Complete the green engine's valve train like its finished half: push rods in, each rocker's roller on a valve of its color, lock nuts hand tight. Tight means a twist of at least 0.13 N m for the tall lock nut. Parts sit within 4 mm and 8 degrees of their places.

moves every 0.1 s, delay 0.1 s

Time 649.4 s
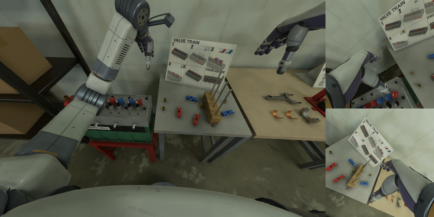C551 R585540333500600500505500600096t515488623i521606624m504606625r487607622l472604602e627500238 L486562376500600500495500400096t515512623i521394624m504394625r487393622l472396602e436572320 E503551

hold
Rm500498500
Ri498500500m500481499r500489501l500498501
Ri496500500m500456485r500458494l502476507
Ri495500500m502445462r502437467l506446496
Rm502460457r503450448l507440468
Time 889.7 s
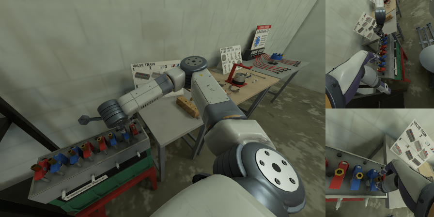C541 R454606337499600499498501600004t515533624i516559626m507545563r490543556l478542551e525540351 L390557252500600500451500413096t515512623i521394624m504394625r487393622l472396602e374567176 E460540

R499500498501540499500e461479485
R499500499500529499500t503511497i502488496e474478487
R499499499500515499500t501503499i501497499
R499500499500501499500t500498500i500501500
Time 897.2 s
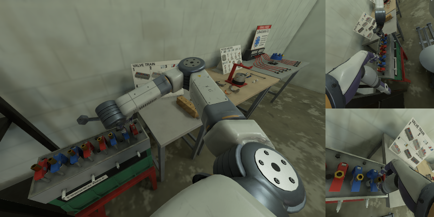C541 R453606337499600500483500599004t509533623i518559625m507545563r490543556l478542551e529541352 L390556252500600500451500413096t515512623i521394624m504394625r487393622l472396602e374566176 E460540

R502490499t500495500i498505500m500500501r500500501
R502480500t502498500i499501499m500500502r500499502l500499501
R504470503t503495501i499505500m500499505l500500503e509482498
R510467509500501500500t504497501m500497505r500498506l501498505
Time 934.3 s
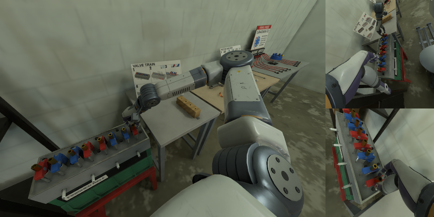C541 R464607342500600500401500515012t515528624i516566625m506544572r490540564l478540558e567535348 L390557252500600500451500413096t515512623i521394624m504394625r487393622l472396602e374567176 E460540

R499499501500465500500e501527505
R500501501500463500500r500500501e494535507
R500501500499460500500e487531508
R500500500500456500500
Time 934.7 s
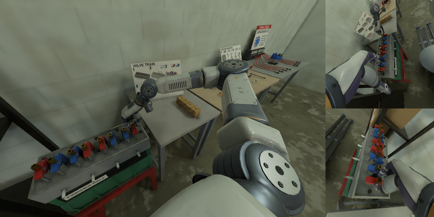C541 R464607342500600500410500457011t515528624i516566625m506544574r490540566l478539559e564548351 L390557252500600500451500413096t515512623i521394624m504394625r487393622l472396602e374567176 E460540

R500500499500451500500
R499501499500448500500
R499501500500447500500e454505506 Le499500500
R499500500500448500500
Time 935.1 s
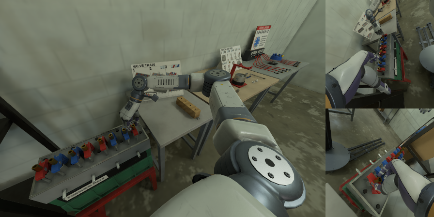C541 R463607342500600500453500412011t515528624i516566625m506544574r490540566l478539559e549553354 L390557252500600500451500413096t515512623i521394624m504394625r487393622l472396602e374567176 E460540

R500499500501448500500e450498501
R500499500501448499500e452492498 Le500501503
R500501500501450499500t501504500i500496500
R500501501501459499500t501499500e468494495
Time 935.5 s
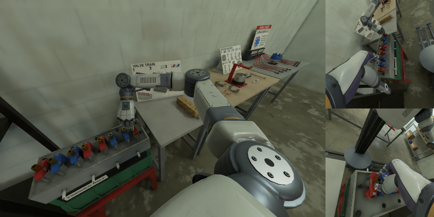C541 R463606342499600499535499406011t515528624i516565625m506544574r490540566l478539559e530551353 L390557252500600500451500413096t515512623i521394624m504394625r487393622l472396602e374567176 E460540

R500500501501469499500t500499500i500495500
R500499501502482499500i500495500
R500500500501491500500i500495500
Ri500499499
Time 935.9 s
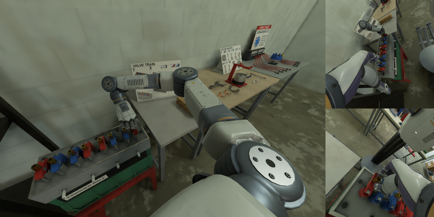C541 R463606342499600499562500422009t515527624i516560626m506544574r490540566l478539559e524550352 L390556252500600500451500413096t515512623i521394624m504394625r487393622l472396602e374567177 E460540

Rt501505499i501495498r500500499
R500500501501500499500t501511498i502489496m500500497r500500497l501500498
Rt502516496i503484494
Rt501514496m500500497r500500497l501500497
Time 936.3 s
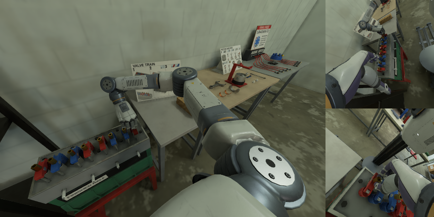C541 R464606342500600500563500422005t515531624i516559625m506544572r490540563l479539558e523550352 L390556252500600500451500413096t515512623i521394624m504394625r487393622l472396602e374567176 E460540

R500500501500503500500t501518494i503480492m500500497r500500497
R500500501500512500500t502523491i504475488m500500497l500500498
R500500501500524501500t503524491i505474488m500500497r500500497l500500498
R500500501500537501500i505473488m500500497l500501498e528499504
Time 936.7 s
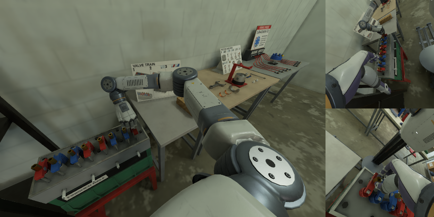C541 R463606342500600500553500415004t514532623i516558625m506544569r490540561l479540555e527551353 L390556252500600500451500413096t515512623i521394624m504394625r487393622l472396602e374567176 E460540

R500500501500547500500m500500497r500501497l500501498 Le500499500
R500500501500551500500t504524490m500500497l500501498
R500501502500552500500t505525490m500500497r500501498l500501498
R500500502499552501500
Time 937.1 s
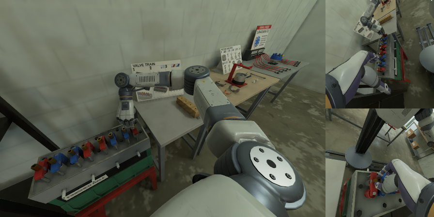C541 R463606342500600501489501401004t514532623i517558625m506544565r490541558l478541553e543550354 L390557252500600500451500413096t515512623i521394624m504394625r487393622l472396602e374567176 E460540

R501500502499553501500
R501500501500552501500m500501499r500501499l500501499e546493493
R501500501500551500500
R502500501500546501500e532484491
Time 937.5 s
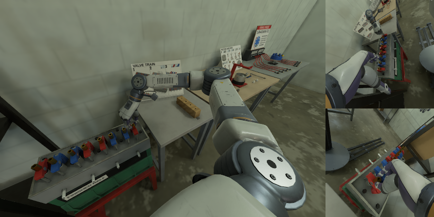C541 R463606343501600500424501435004t514532623i517558625m506545563r490542556l478542551e561548352 L390556252500600500451500413096t515512623i521394624m504394625r487393622l472396602e374567176 E460540

R502500500500541501500r499501499
R502500500500538500500
R502500500500537500500
R502501499500536500500
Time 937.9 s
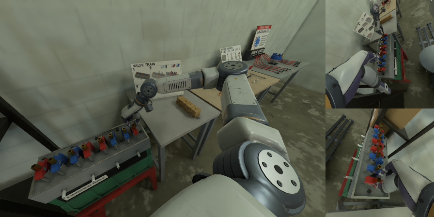C541 R463606343500600500401500490004t514533623i517558625m506545563r490542556l478542551e568542349 L390556252500600500451500413096t515512623i521394624m504394625r487393622l472396602e374567176 E460540

R502501498500537500500e501507501
R502501499500540500500t506524490r500501500
R502501499500543500500
R501500499500543500500
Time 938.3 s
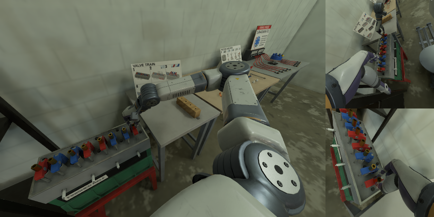C541 R464607343500600499410500544004t515533623i517558626m506545563r490543556l478542551e565544350 L390557252500600500451500413096t515512623i521394624m504394625r487393622l472396602e374567176 E460540

R501500498500541500500
R501500498500538499500
R501500498500535499500
R501500498500531499500t508524491e466495503
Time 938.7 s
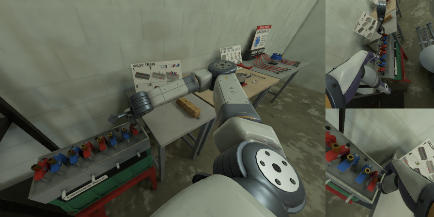C541 R464606343499600499448500586004t512533623i517558626m506545563r490543556l478542551e552543353 L390557252500600500451500413096t515512623i521394624m504394625r487393622l472396602e374567176 E460540

R501500498500526499500t511524491
R502500498500519499500
R502500498500514499500
R501500498500508499500t514524490
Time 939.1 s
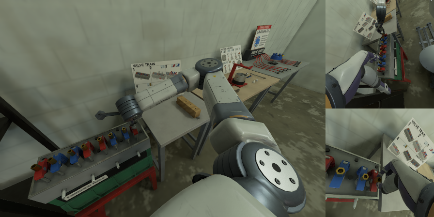C541 R464606343499600500479500598004t510533623i517558625m506545563r490543556l478542551e543542353 L390556252500600500451500413096t515512623i521394624m504394625r487393622l472396602e374567176 E460540

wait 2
Rt511518494i502481492
Rt503505499i500494498
Rt500499500i500501500
R501499498t500496500i499503500
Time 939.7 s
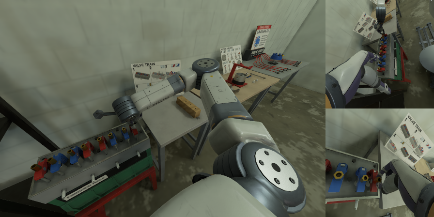C541 R464606343499600500484500599005t509532623i518559626m506545563r490543556l478542551e542542353 L390556252500600500451500413096t515512623i521394624m504394625r487393622l472396602e374567176 E460540

R502492499t501494500i499506500m500500501
R502482499t503493501i498507499m500499505r500499502l500500503
R503471499t504498501i498506499m500500506r500498506l500499504
R506466500500498500500t504496501i499507500m500499504r500499504l501497506e512481496
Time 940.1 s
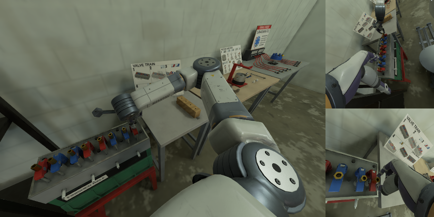C541 R464601343500600500484500599014t511526624i516566625m506545566r490542557l478542552e543539353 L390556252500600500451500413096t515512623i521394624m504394625r487393622l472396602e374567176 E460540

R518469501500491500500t503489500i499513500m500500502r500499506l501498503e532486495
R531476502500485500500t502489500m500500502r500499505l500500502
R539482502500483500500i500507500m500499505r500498503l500500502
R540485502500483500500r500500502
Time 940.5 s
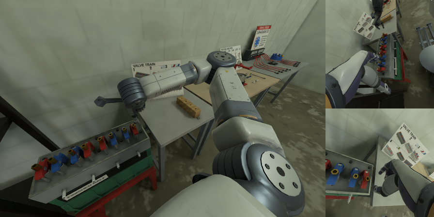C541 R473589343500600500470500595030t515516624i515579625m506545570r490540564l478540557e562537350 L390557252500600500451500413096t515512623i521394624m504394625r487393622l472396602e375567176 E460540

R539486501500482500500m500499503r500500501
R536486501500482500500
R531488502500485500500l501500501
R525491502500489500500
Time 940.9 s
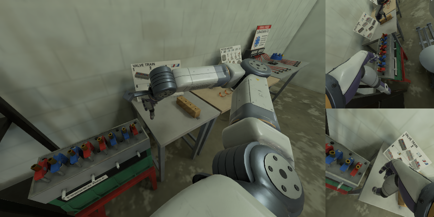C541 R489583344499600500446499584032t515514624i515580625m506543574r490540566l478540559e586543341 L390556252500600500451500413096t515512623i521394624m504394625r487393622l472396602e374567176 E460540

R515495501500493499500l501499501
hold
R500500500
R500500500499500500500
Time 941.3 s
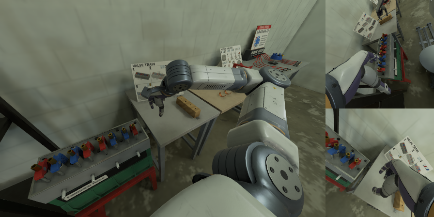C541 R494581344500600500439500579032t515514624i515580625m506543574r490540566l479539560e592545338 L390556252500600500451500413096t515512623i521394624m504394625r487393622l472396602e374567176 E460540

R501500500
hold
hold
hold
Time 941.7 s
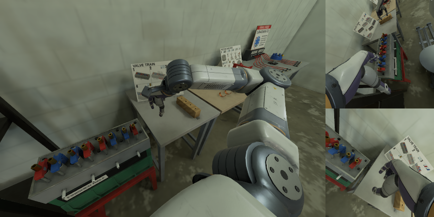C541 R495581344500600500439500579032t515514624i515580625m506543574r490540566l479539560e592546337 L390556252500600500451500413096t515512623i521394624m504394625r487393622l472396602e374567176 E460540

hold
hold
hold
hold
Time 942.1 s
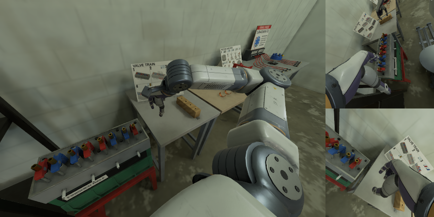C541 R495581344500600500439500579032t515514624i515580625m506543574r490540566l479539560e592546337 L390556252500600500451500413096t515512623i521394624m504394625r487393622l472396602e374567176 E460540

hold
hold
hold
hold
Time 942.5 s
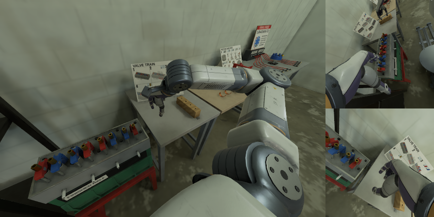C541 R495581344500600500439500579032t515514624i515580625m506543574r490540566l479539560e592545337 L390556252500600500451500413096t515512623i521394624m504394625r487393622l472396602e374567176 E460540

done
